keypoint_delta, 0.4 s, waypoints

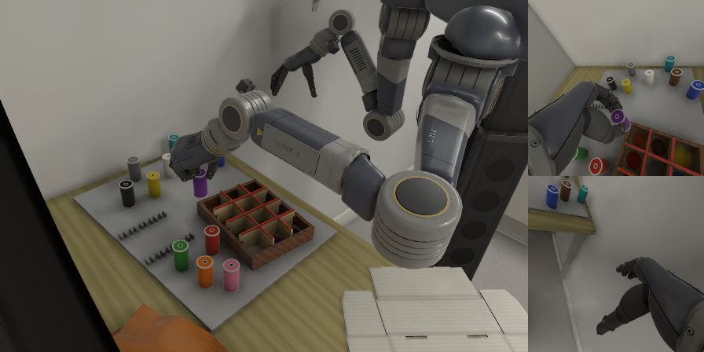R 116 516 1183, 0 100 0, -100 0 5, 96, tips 15 -12 123, 21 106 124, 4 106 125, -13 107 122, -28 104 102. L -107 493 710, 7 94 33, 98 0 -20, 22, tips 16 -29 124, 23 -66 125, 6 -66 125, -10 -42 56, -22 -42 51. Base. Camera 627, 3 57 82, 100 -5 0

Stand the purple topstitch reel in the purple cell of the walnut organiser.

R500500500500500500500499500 L635507439514499478552500494t502478493i499509497m500511496r500500500l501501500 B500500500
